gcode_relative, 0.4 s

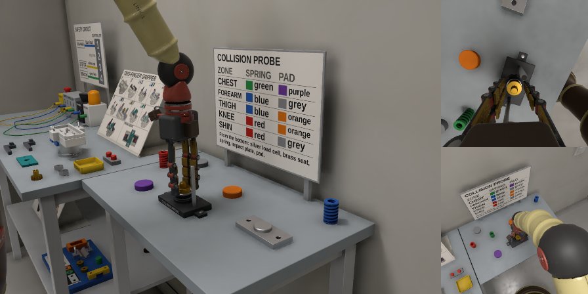R 591 116 58, 1 0 -100, -75 -66 -1, 46. Camera 467 -797 422, 23 93 -28, 97 -24 -3

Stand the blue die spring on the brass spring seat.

G91 G1 X0.1 Y0.1 Z5.9 A0.0 B0.0 C0.0 S49.6
